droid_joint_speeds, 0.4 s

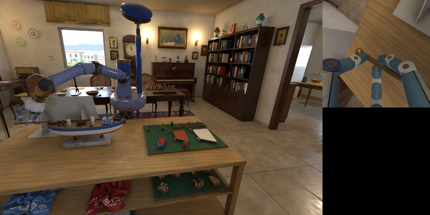R joints 32 66 -13 45 -18 52 -116, 574 -520 156, 0 -54 -84, 0 84 -54, 19, tips 0 -28 146, 13 5 148, -8 5 147. Torso joints 577. Base. Camera 1487 68 507, -93 19 -31, 19 98 2

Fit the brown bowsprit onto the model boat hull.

[0.03, 0.23, 0.00, -0.52, 0.08, 0.43, 0.13, 0.97, 0.000, 0.000, 0.000, 0.000, 0.000, 0.000, 0.000, 0.000, 0.000, 0.000, 0.000, 0.000, 0.000]
